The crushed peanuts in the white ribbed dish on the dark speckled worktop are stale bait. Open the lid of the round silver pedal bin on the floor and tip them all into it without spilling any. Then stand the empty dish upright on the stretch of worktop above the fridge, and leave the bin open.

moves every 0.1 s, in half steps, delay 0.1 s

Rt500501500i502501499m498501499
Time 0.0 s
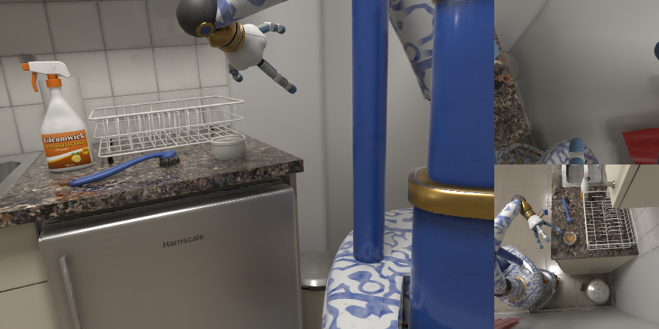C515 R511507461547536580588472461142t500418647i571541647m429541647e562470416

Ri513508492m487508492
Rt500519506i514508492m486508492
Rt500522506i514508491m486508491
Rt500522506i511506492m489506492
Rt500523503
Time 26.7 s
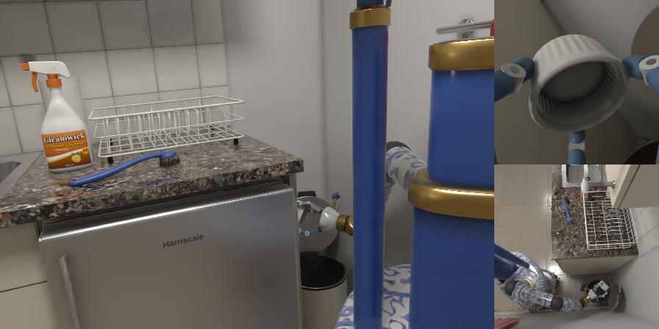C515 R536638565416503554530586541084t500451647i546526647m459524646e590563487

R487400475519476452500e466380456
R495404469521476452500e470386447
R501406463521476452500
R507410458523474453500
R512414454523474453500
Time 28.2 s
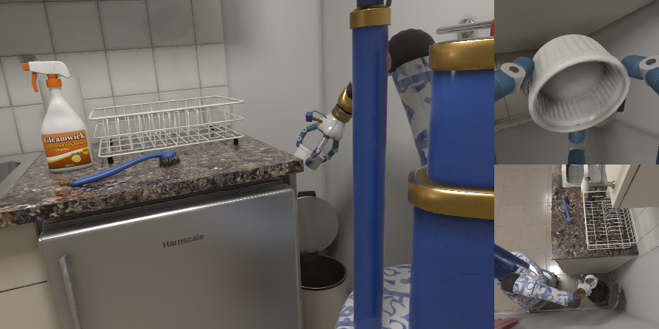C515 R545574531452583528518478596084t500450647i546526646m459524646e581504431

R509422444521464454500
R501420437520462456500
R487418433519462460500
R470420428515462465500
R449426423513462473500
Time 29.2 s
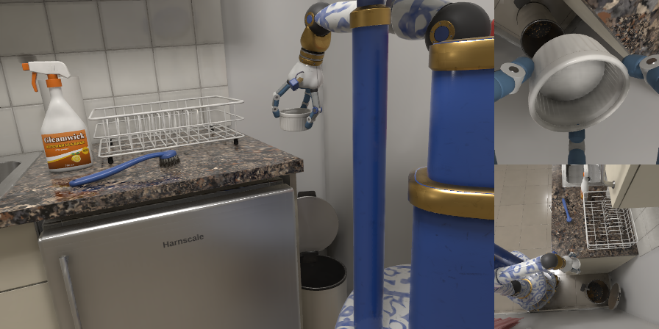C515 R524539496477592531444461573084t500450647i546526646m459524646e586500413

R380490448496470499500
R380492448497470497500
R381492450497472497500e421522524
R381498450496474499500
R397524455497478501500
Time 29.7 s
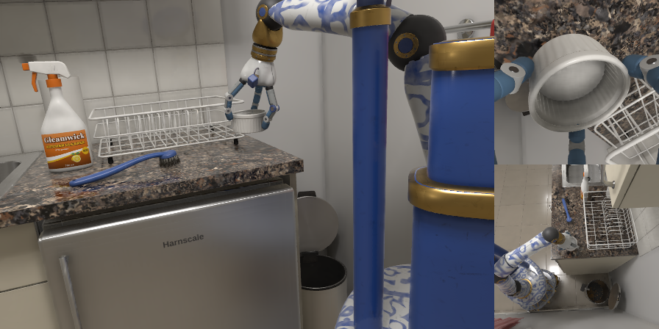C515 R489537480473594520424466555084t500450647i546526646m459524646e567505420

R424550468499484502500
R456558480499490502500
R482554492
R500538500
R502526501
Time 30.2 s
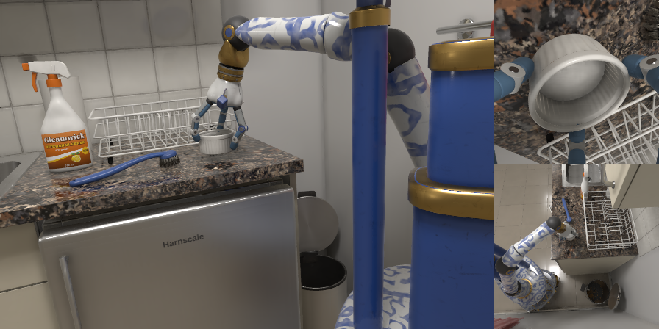C515 R477551475471594518420466549084t500450647i546526646m459524646e563506420

R502512501
Rt499514498i482492498
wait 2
Rt499507500i491496500m511493499
Rt500500501i500499500m501500500
Rt500499500i501500500m499500500
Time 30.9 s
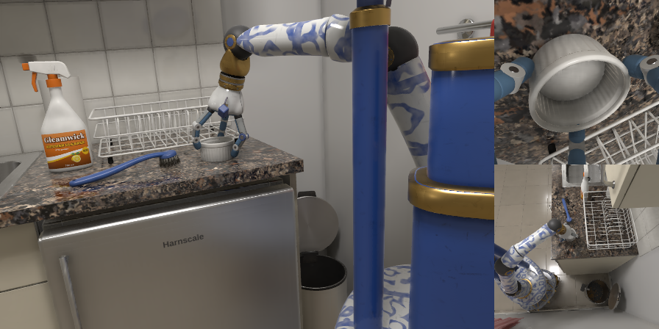C515 R478552475471594518420466549085t500450647i547526646m459524647e564506420

Rt500499500i501501500m499501500
Rt500498500i501501500m499501500
Rt500497500i502501500m498501500
R500500500t500491500i507504500m490505500
Rt500488500i510506500m487507500
Rt500491500i507504500m490505500
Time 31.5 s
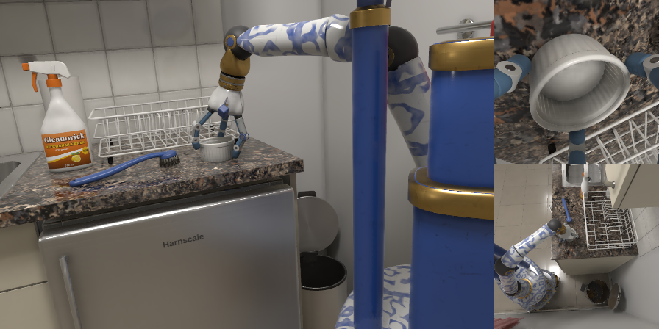C515 R478552475471594518420466549099t500442647i552529647m452528647e564506420

Ri502502500
Ri499500500
Rt500498499
hold
Rt500498499
R502486501
R503460499
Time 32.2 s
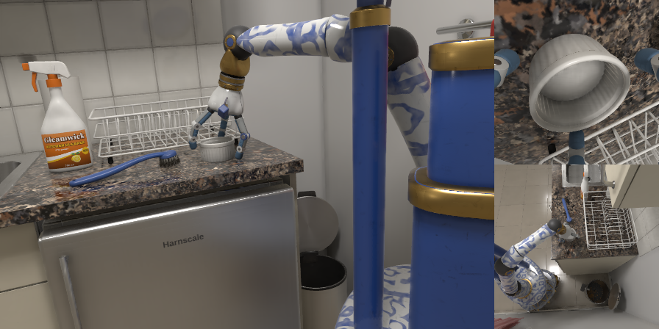C515 R478552475471594517420466549112t500436646i556532647m445532647e564506420

R508432496502500501500
R518412491503500503500t500501501
R526404485504500508500
R531408480505500510500
R531420480506500508500
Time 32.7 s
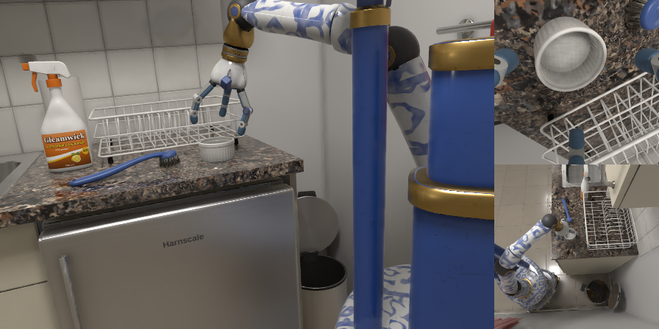C515 R482529473466592520422461548112t500436647i556532647m445532647e567505419

R526436483505500506500
R516460490
R506484495
hold
R500500500
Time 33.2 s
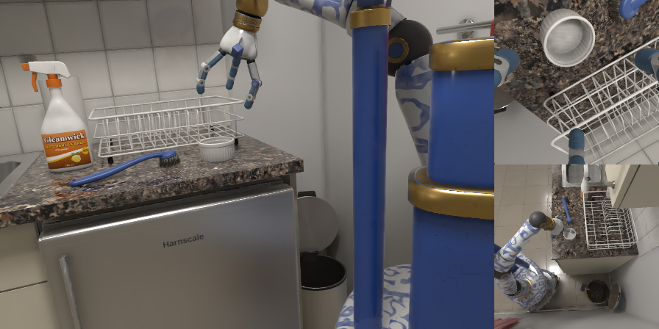C515 R486520470464591522423458547112t500436647i556532647m445532647e569504418

hold
hold
hold
hold
hold
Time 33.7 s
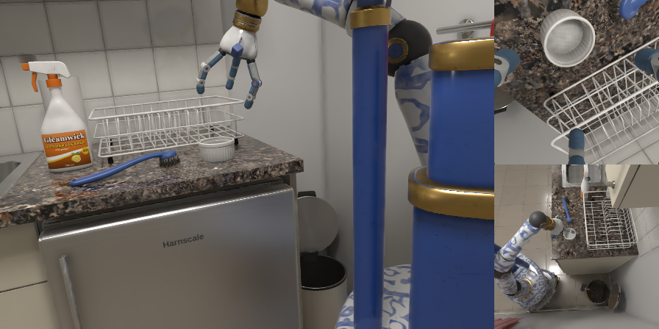C515 R486520470464591522423458547112t500436647i556532647m445532647e569504418

hold
hold
hold
hold
hold
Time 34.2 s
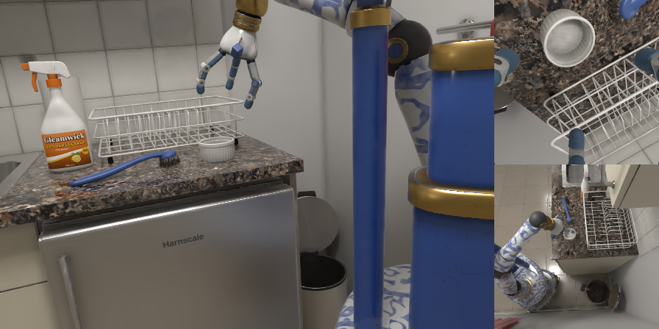C515 R486520470464591522423458547112t500436647i556532647m445532647e569504418

done
